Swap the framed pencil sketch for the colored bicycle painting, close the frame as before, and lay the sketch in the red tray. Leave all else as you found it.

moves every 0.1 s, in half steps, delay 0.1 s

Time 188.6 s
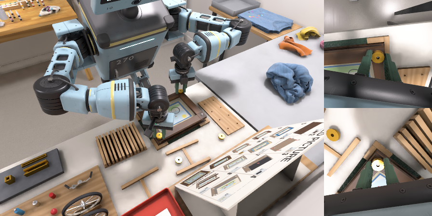C549 R492669359500600500401500516024e415604354 L518668422500600501599500516026e584612461

R500500500500504500500 L497500501500504500490
hold
hold
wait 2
R500500500500502500515 L497500501500502500514
R500500500500502500512 L497500501500502500510
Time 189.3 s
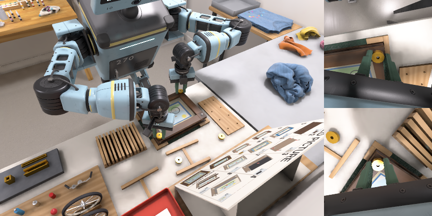C549 R492669359500600500402500518025e415604354 L518668422500600500599500513026e584612461

hold
hold
R500496500 L500496500
R500482500 L500482500
R501468498500492500500 L503468495500494500500
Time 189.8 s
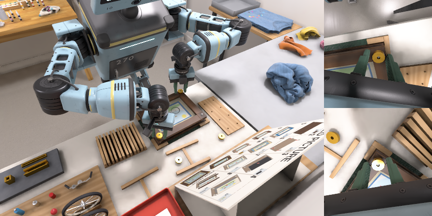C549 R492669359500600500402500519036e415604354 L517668422500600501599500512036e584612460

R507470492500458500500e503482502 L518470471500466500500
R514480483500424500500e514492503 L535480446500438500503
R522490473500408500500e521504503 L547492430500426500500e500488500
R527498469500404500500e528508504 L550498425500422500500
R527500469501404498500e528512504 L551500423498422499500
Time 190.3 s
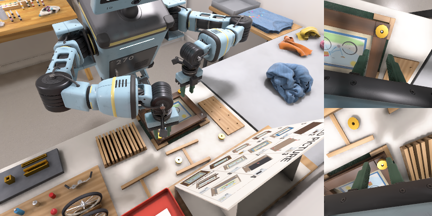C549 R496663354500600500407500462036e417602355 L526662410499600501583500556039e584608460

R527500469501404498500e529510505 L551502423498424499500
R528500467498404499500 L551500423498424499500
R527502469498404499500 L550500425498424499500
R527500469498404499500 L550500425499424497500
R528500467498404499500e535506511 L551502423499424497500e476498466
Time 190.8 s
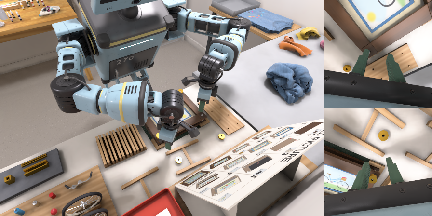C549 R504663345500600500483500402036e428606357 L541662387499600500516500599039e580609453

R528502467498404499500e539504513 L551500423498424499500e472494461
R526506471498404499500e536508514 L551500423498424499500e469496462
R520518477498404499500e526516510 L550502425498424499500
R514530483500404500500e522520510 L548508428498424499500
R508538491500404500500e510522506 L534536448499424497500
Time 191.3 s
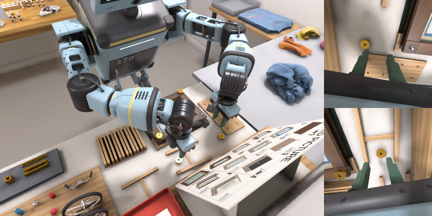C549 R510666338499600500561500420036e436608360 L554662368499600500452499587039e573608444

R504536498499410497500e500518500 L518560469499428497500
R498526499498444499500 L507548488498456499500
L502514497
R499500502500498500500
hold
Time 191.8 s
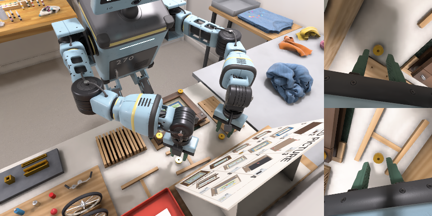C549 R511672337500600500592500462036e437612360 L558671362500600500420500560039e567613439

R500504500 L500504500
R501520498 L498520499501500498500
R501538498 L498536499
R501538498 L498536499
R501526498 L500526500
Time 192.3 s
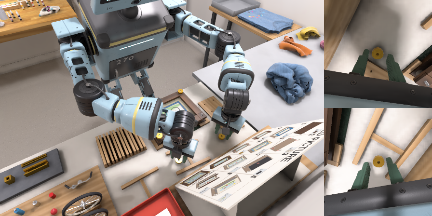C549 R511678337500600500592500462036e438615361 L558677362500600500420500560039e567616438

R500514500 L500514500
R500506500 L500508500
hold
hold
R500500500500500500484 L500500500500500500481
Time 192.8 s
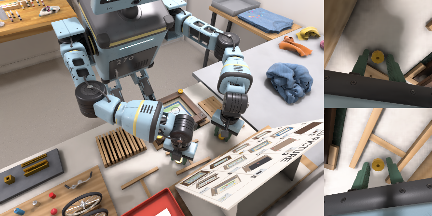C549 R511680337500600500592500462036e438616361 L558679362500600500420500560039e566617438

hold
hold
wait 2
R498500499500500500494 L500500500500500500493
hold
R500500500
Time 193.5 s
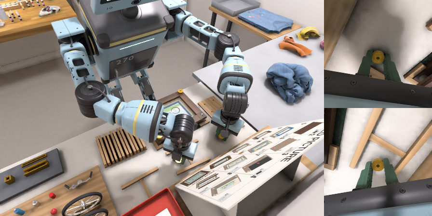C549 R511680337500600500592500462024e438616361 L558679362500600500420500560025e566617438

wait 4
R500502500
hold
hold
R500460500501470498500 L500476500500462500500
R498418503501438498500 L500454500500424500500e502472501
R488406516500428500500 L499444502498412499500
R478424536500428500500e466454487 L499446502498410499500
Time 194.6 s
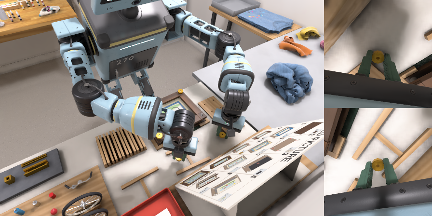C549 R511671337500600500599500484024e437612360 L558674362500600500406500535025e567614438

R463456557500430500500e446468481 L498448503500410500500
R450484575500430500500e438486479 L493450508500410500500
R445496581502428501500e436494482 L483460518500410500500
R445496581502428501500 L475474532500412500500
R445498584502430501500 L471486539500410500500
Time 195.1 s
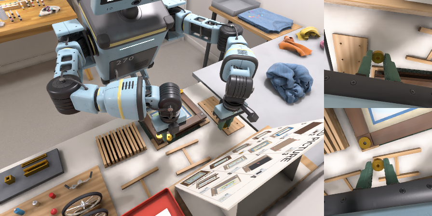C549 R500661353500600499586500550024e422605355 L556661364500600500412501452025e568607440

R445500584502430501500 L467496541499410502500e525492528
R444498583502428501500 L467496541499410502500e521486523
R444498583502428501500 L467496541500410500500e518488522
R445498584500430500500 L467496541500410500500e516490521
R446498582500430500500 L467496541500410500500e517492523
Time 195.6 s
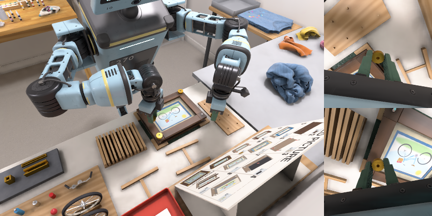C549 R484660376500600499535501594024e410605353 L547659375500600500479500402025e575604447

R445498584502428501500 L467496541500410500500e514494520
R448498579502434501500 L469496538500416500500e510490515
R471498548502460501500 L483498522500448500500
R491500516502486501500
L500502500502496501500
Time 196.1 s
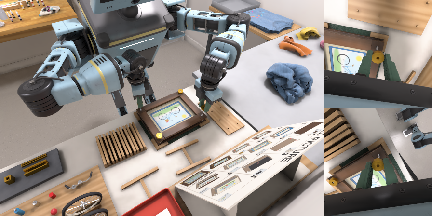C549 R470659395500600499477501597024e405605353 L539657385500600500550500413025e578602452

hold
hold
hold
hold
R502526501 L500524500
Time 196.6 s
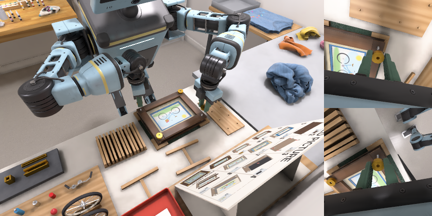C549 R470659395500600500476500597024e405605353 L539658385500600500551501414025e578602451

R500546500 L500546500498500499500
R500540500 L500540500
R500522500 L500522500
R500514500 L500512500
R500510500 L500510500
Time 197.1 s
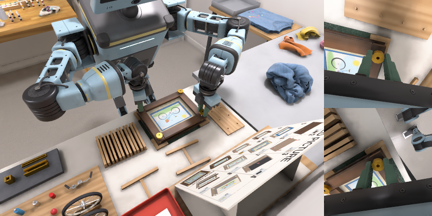C549 R471667396500600500476500597024e406610353 L539665385500600500551500414025e578606451

R500508500 L500508500
R500508500 L500508500
hold
hold
L500500500
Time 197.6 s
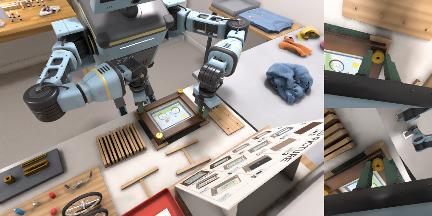C549 R470668395500600500476500597024e406611353 L539668385500600500551500414025e578607451

hold
R500506500500508500500 L500500500500508500500
R500506500500546500500e497496498 L500500500500546500500
R500506500500588500500 L500500500502588501500e500498500
R500506500500608500500 L500500500502606501500
R500506500500610500500 L500500500502610501500
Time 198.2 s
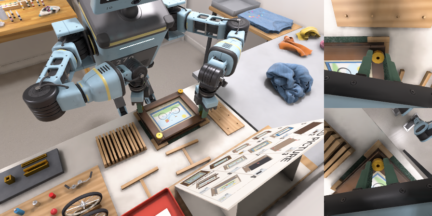C549 R470669396500600500520500598024e406610353 L539668385500600500508500400024e578608451

R500506500500610500500 L500500500502610501500e500500500
R500506500500612500500 L500500500502608501500
R500506500500612500500e500498500 L499500502502608501500
R500506500500610500500 L499500502503610502500
R500506500499610502500 L499500502503610499500e498502496
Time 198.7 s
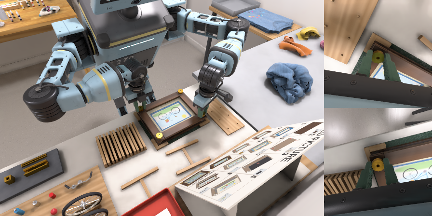C549 R471669396500600500591500541024e405610353 L539668385500600499425499434024e578608452

R498506499499612502500 L500500500503610499500
R498506499500612500500 L502500501503610499500
R498506499500610500500e500500500 L502500501502608501500e499496502
R498506499499610502500 L502500501502608501500
R498506499499612502500 L502500501500610500500
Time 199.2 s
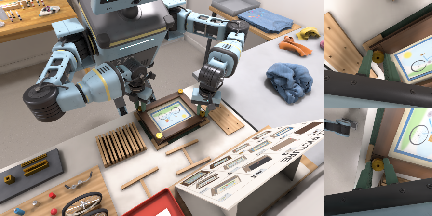C549 R471669396501600500581500442024e405610353 L539668385499600500405499532024e578609451

R498506499499612502500e498502499 L502500501500610500500
R498506499500610500500 L502500501502610501500
R498506499502610501500 L502500501502610501500
R498506499501612503500e503500499 L502500501502610501500e500498500
R498506499501612503500 L502500501502608501500
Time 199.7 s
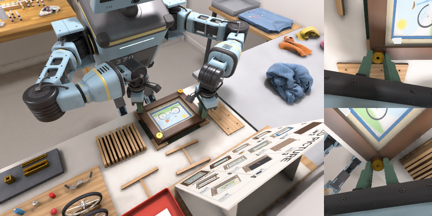C549 R471669396501600500491500400024e405611353 L539668385500600500481500598024e578611451

R498506499500612500500 L502500501502608501500
R498506499500610500500 L502500501502610501500e500498500
R498506499502610501500 L502500501500610500500
R500504500502612501500e502498501 L500500500500610500500
R500504500501612503500 L500500500503610499500
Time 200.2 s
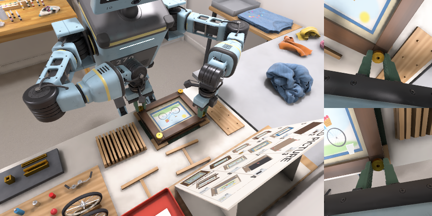C549 R471669395501600500409501458024e405611353 L539668385500600500576500565024e578610451

R500504500499610502500 L501498498502608501500e500498500
R500504500500604500500 L501498498502602501500
R500504500500566500500 L500498500500564500500
hold
R500504500500504500500
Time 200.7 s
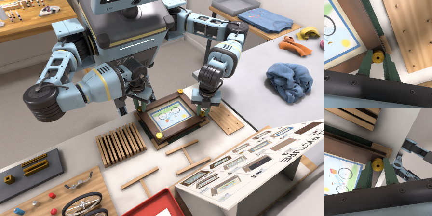C549 R471669395500600500411500546024e405611353 L539668385500600500598500482024e578611451

L500498500500500500500
hold
R500504500500492500514 L500500500498492499514
R500504500500454500509e500498500 L500500500498454499509
R500504500500414500500 L500500500500414500500
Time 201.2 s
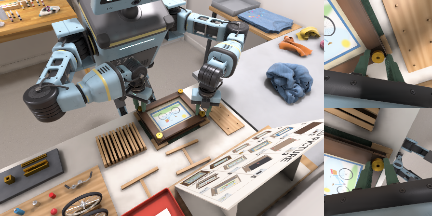C549 R471669396500600500409500540032e405611353 L539668385500600500599499488038e578611451

R500500500500394500500 L501500498500394500500e498492499
R500500500500390500500 L500500500500390500500
R500500500500390500500 L500500500498390499500
R500500500502390501500e500498500 L500502500500390500500e502500501
R500500500500392500500 L500500500500392500500
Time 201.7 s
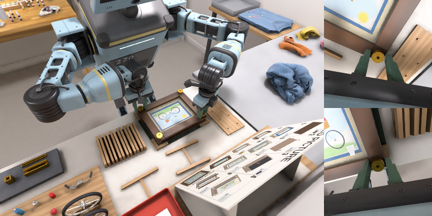C549 R471669396500600500417500444033e405611353 L539668385500600500563500577033e578611451

R500500500500392500500 L500500500500392500500
R500500500500390500500e500496500 L500500500498390499500e500494500
R500500500500390500500 L500500500498390499500
R500500500500390500500 L499500502500392500500
R500500500500392500500e500500500 L501502503502390501500e499496497
